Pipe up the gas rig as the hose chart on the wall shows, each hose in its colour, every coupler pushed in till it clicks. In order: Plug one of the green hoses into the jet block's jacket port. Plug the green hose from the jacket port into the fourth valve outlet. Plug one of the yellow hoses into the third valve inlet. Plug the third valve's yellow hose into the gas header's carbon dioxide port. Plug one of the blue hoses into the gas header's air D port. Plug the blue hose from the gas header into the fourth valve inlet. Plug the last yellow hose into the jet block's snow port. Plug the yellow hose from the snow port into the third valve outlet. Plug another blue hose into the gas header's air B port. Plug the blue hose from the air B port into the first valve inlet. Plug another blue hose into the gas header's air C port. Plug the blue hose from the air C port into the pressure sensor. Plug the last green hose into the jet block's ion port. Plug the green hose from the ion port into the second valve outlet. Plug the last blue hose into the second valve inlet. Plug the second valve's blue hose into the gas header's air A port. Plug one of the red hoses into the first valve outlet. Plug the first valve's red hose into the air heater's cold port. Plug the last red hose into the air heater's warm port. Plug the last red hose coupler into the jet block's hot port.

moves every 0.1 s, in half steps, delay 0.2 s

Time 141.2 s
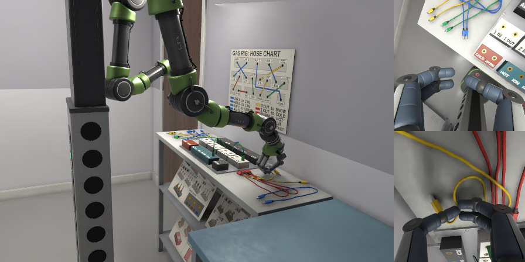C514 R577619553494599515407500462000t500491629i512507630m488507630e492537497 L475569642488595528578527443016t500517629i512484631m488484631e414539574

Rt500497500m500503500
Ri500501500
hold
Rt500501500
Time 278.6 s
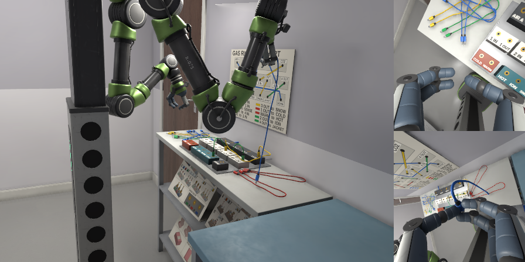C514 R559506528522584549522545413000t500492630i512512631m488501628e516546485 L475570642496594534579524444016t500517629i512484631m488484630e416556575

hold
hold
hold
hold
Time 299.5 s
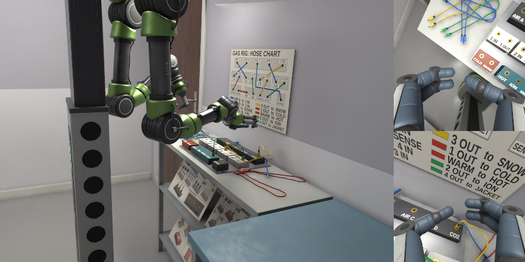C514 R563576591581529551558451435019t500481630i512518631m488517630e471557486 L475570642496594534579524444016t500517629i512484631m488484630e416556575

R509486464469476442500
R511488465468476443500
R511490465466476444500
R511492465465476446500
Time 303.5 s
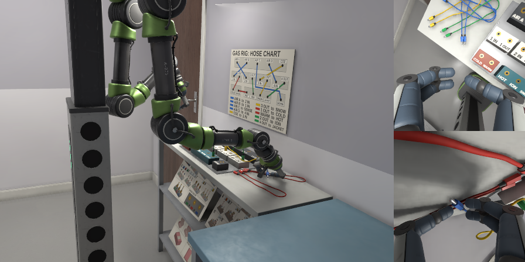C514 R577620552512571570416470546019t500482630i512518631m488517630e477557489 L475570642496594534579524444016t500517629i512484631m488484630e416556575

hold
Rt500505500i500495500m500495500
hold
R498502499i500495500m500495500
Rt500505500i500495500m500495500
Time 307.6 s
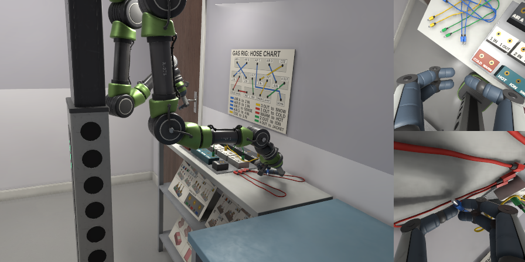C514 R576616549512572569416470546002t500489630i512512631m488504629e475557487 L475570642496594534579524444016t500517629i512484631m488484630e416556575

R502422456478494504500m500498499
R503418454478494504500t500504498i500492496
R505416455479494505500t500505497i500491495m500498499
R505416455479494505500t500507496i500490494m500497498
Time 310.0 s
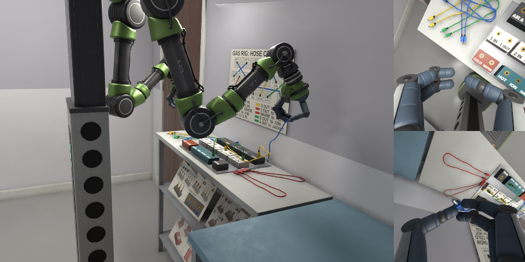C514 R581556517500596529412486545000t500490630i512512631m488501629e499553493 L475570642496594534579524444016t500517629i512484631m488484630e415556575

hold
hold
R500490487
R502482474503500499500
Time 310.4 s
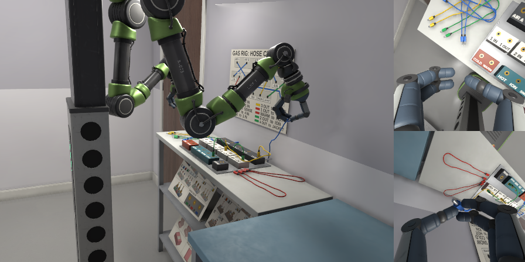C514 R581556517500596530412486545000t500490630i512512631m488501629e499553493 L475570642496594534579524444016t500517629i512484631m488484630e415556575

R503476463503498499500
R502474461503498499500
R500474460503498499500
R502474461504498500500
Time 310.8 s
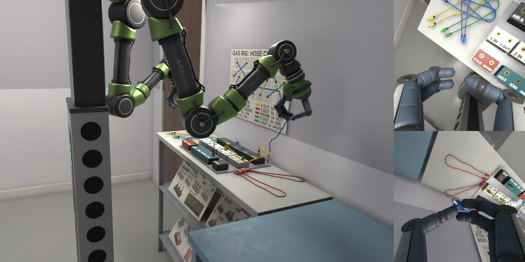C514 R582553513500595530412486544000t500490630i512512631m488501629e501552492 L475570642496594534579524444016t500517629i512484631m488484630e416556575

R502474461
R501474462504498500500
R500480473
R499488484t500506496i500497499m500498499
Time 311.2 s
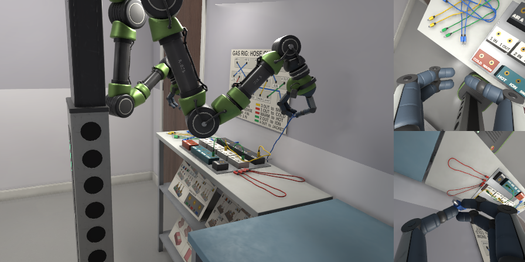C514 R582549507499595532411485543000t500490629i512511630m488501629e503552490 L475570642496594534579524444016t500517629i512484631m488484630e416556575

Rt500507496i500498501m500497499
Rt500508495i500498501m500496498
Rt500508495i500496499m500495497
Rt500509494i500495498m500494497
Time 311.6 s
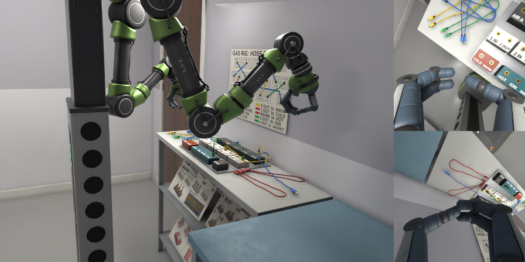C514 R583547504499594533411484543000t500494627i512504628m488501629e505551488 L475570642496594534579524444016t500517629i512484631m488484630e416556575

Rt500510493i500494497m500493496
Rt500507495i500496498m500495497
Rt500503498i500500501m500499499
Rt500498501i500503502m500502501
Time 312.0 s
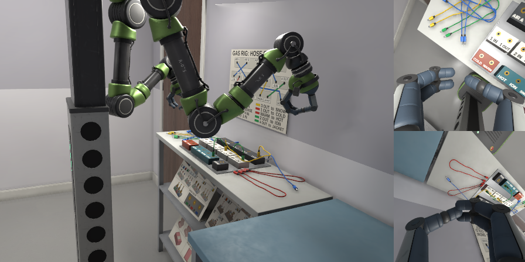C514 R583547504499594533411484543000t500496627i512502627m488501628e505551488 L475570642496594534579524444016t500517629i512484631m488484630e416556575

Rt500498501i500503502
Rt500498501m500502502
Rm500501501
hold
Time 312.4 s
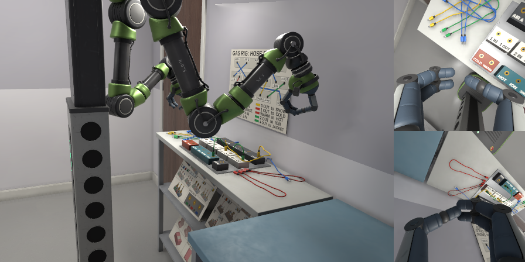C514 R583547504499594533411484543000t500494628i512505629m488503629e505551488 L475570642496594534579524444016t500517629i512484631m488484630e416556575

hold
Rt500501500
Rt500505497i500497498m500497498
Rt500509494i500494497m500493496
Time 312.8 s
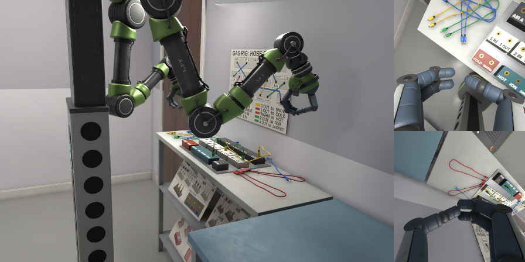C514 R583547504499594533411484543000t500493628i512505629m488503630e505551488 L475570642496594534579524444016t500517629i512484631m488484630e416556575

Rt500507496i500495498m500495497
Rt500501500i500499500m500498500
Rt500497501i500502501m500501501
Rt500498501
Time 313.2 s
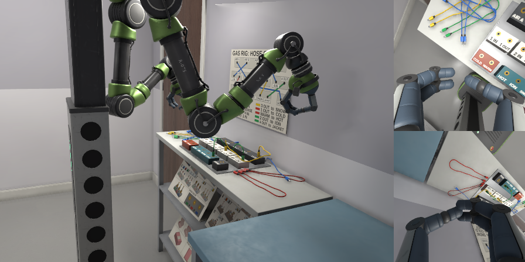C514 R583547504499594533411484543000t500496627i512503629m488502629e505551488 L475570642496594534579524444016t500517629i512484631m488484630e416556575

Rm500501500
hold
hold
hold
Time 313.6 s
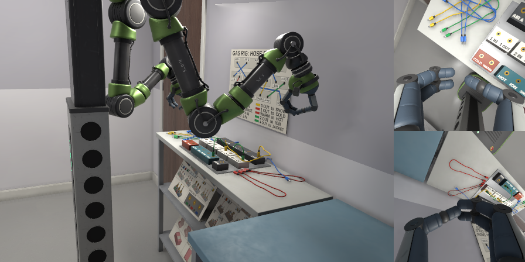C514 R583547504499594533411484543000t500494628i512505630m488503630e505551488 L475570642496594534579524444016t500517629i512484631m488484630e416556575

Rt500501500m500499500
hold
hold
hold
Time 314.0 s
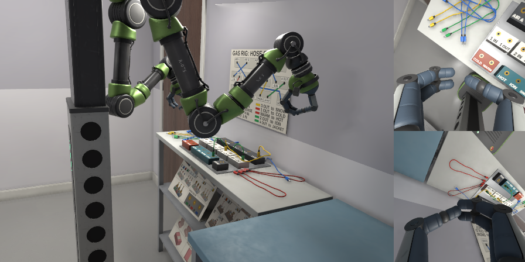C514 R583547504499594533411484543000t500494628i512505630m488503630e505551488 L475570642496594534579524444016t500517629i512484631m488484630e416556575

hold
hold
hold
hold
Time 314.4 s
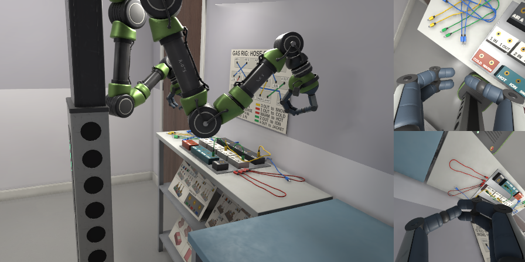C514 R583547504499594533411484543000t500495628i512505630m488503630e505551488 L475570642496594534579524444016t500517629i512484631m488484630e416556575

hold
hold
hold
hold
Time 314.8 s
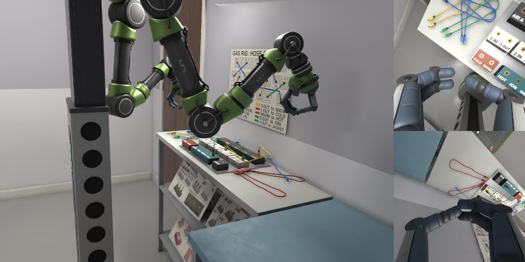C514 R583547504499594533411484543000t500495628i512505630m488503630e505551488 L475570642496594534579524444016t500517629i512484631m488484630e416556575

hold
hold
hold
hold
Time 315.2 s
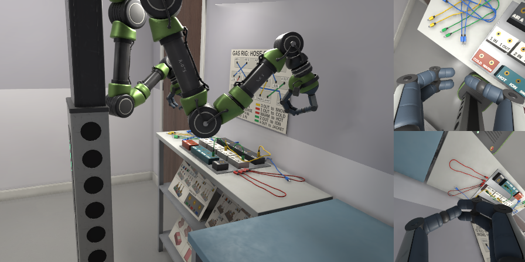C514 R583547504499594533411484543000t500495628i512505630m488503630e505551488 L475570642496594534579524444016t500517629i512484631m488484630e416556575

hold
hold
hold
hold
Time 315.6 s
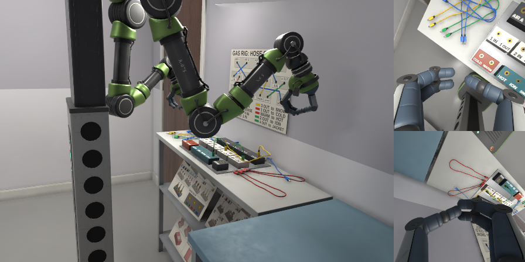C514 R583547504499594533411484543000t500495628i512505630m488503630e505551488 L475570642496594534579524444016t500517629i512484631m488484630e416556575

hold
hold
hold
hold
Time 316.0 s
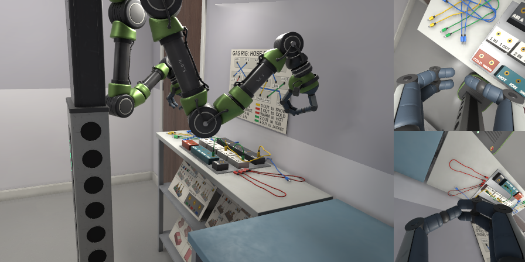C514 R583547504499594533411484543000t500495628i512505630m488503630e505551488 L475570642496594534579524444016t500517629i512484631m488484630e416556575

R502524514503498499500t500499500m500500499
R506550532507496499500t500495501i500505501m500506500
R510582550511494501500t500489501i500510501m500512500
R514598561513494500500t500488501i500511501m500514501
